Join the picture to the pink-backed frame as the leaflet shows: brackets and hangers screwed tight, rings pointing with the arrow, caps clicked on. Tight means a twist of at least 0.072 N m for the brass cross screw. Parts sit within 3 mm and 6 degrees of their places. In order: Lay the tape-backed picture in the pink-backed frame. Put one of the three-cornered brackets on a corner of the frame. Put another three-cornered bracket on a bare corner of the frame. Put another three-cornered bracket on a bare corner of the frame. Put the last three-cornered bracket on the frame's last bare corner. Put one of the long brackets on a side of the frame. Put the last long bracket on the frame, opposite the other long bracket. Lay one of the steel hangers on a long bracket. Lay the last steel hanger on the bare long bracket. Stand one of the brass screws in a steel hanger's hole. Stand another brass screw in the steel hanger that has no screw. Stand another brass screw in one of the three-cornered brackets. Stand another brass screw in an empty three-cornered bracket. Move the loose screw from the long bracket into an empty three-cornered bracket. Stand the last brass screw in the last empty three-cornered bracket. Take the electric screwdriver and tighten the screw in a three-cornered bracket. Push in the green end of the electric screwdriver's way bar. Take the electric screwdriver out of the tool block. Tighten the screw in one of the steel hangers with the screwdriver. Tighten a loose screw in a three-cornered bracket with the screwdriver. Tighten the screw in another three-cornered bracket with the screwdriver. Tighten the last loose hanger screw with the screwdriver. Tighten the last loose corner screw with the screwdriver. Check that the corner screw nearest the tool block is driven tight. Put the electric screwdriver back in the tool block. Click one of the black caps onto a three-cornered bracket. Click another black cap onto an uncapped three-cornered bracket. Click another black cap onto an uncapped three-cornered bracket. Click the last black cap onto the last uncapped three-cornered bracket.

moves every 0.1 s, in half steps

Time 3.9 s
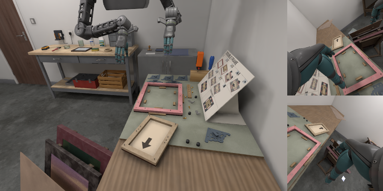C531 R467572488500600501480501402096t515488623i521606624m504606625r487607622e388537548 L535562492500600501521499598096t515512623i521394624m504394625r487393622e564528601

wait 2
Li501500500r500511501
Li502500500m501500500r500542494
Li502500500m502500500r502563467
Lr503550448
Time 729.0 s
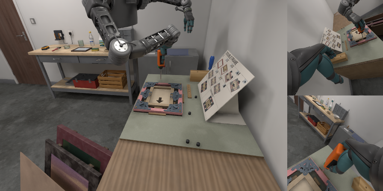C531 R530584506491600502487496599036t514520624i524571626m506571625r490544556e471546427 L587549582500600499488501599080t514500625i523406626m506406625r490460566e522482665

R602498475500532500500
R603498476500534500500
R600498474501532498500
R589502476501528498500
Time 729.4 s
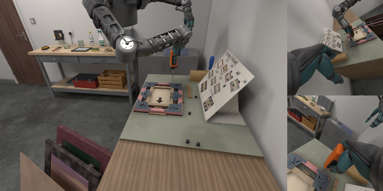C531 R551584500492600505510496599036t514520624i524571626m506571625r490544556e478545431 L587549582500600499488501599080t514500625i523406626m506406625r490460566e522482665

R579506483498522499500t504535489
R556512489498514499500
R530514491499508497500
R509510494
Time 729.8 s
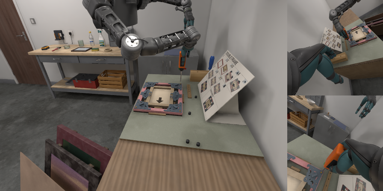C531 R563587497493600506521496598036t514520624i524571626m506571625r490544556e483544435 L587549582500600499488501599080t514500625i523406626m506406625r490460566e522482665

hold
R502498501500500500500
hold
hold
hold
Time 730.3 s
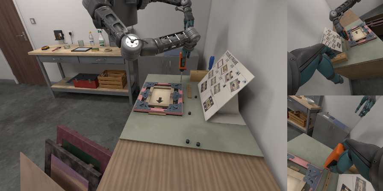C531 R563587497493600506522496598036t514520624i524571626m506571625r490544556e483544435 L587549582500600499488501599080t514500625i523406626m506406625r490460566e522482665

hold
R500502500t505535488
R502504501499498502500
R501506503
R501504506497500501500
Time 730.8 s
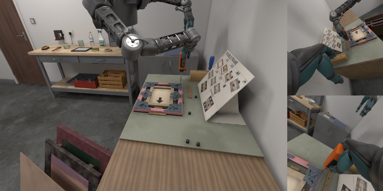C531 R564588498492600505521497598036t515520624i524571626m506571625r490544556e484544436 L587549582500600499488501599080t514500625i523406626m506406625r490460566e522482665

R499508504497500501500
R501508503
R502506501
R501506498
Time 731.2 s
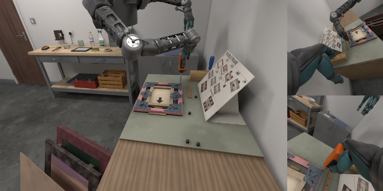C531 R563590498492600504521498598036t515520624i524571626m506571625r490544556e484544437 L587549582500600499488501599080t514500625i523406626m506406625r490460566e522482665

R500506500
R500506500
R500498500
hold
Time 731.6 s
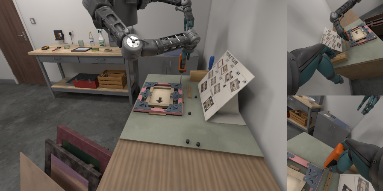C531 R564591498492600504521498598036t516520624i524571626m506571625r490544556e484544437 L587549582500600499488501599080t514500625i523406626m506406625r490460566e522482665

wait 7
R498502499
R498506499
R500510500
R500510500499502502500
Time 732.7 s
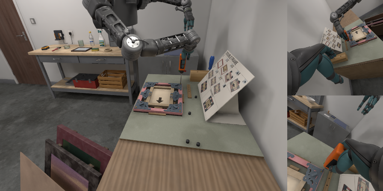C531 R564591498492600504521498598036t516520624i524571626m506571625r490544556e484544437 L587549582500600499488501599080t514500625i523406626m506406625r490460566e522482665

R500510500
R498510499
hold
R497510498500502500500
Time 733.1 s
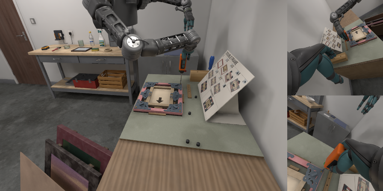C531 R564591498492600504521498598035t513521624i525571626m507572625r490544556e484544437 L587549582500600499488501599080t514500625i523406626m506406625r490460566e522482665

R497512498
Rt507534488i497482494
hold
R500498500500500500500t512534489m498481494
